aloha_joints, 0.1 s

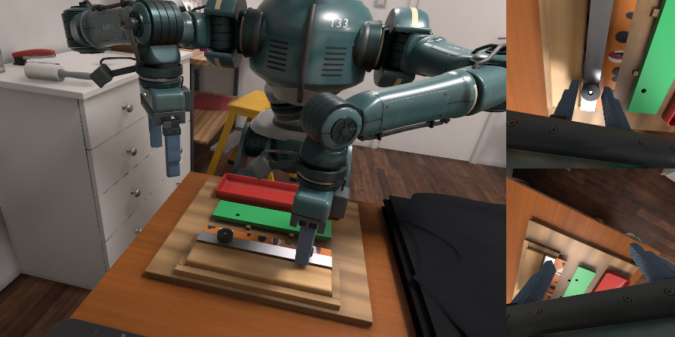R joints 87 48 -79 106 91 -98 109, 449 -204 142, 0 1 -100, -78 -62 -1, 110. L joints 91 18 -101 78 -87 80 -37, 516 59 56, 0 0 -100, -99 11 0, 35. Torso joints 296. Base. Camera 936 34 400, -88 -14 -46, -20 98 8
[1.595, 0.312, -1.758, 1.368, -1.512, 1.400, -0.637, 0.31, 1.526, 0.832, -1.387, 1.841, 1.584, -1.717, 1.910, 1.00, 0.296, 0.000, 0.000, 0.000]

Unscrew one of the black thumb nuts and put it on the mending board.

[1.587, 0.314, -1.746, 1.368, -1.522, 1.407, -1.117, 0.31, 1.526, 0.832, -1.387, 1.841, 1.584, -1.717, 1.910, 1.00, 0.296, 0.000, 0.000, 0.000]
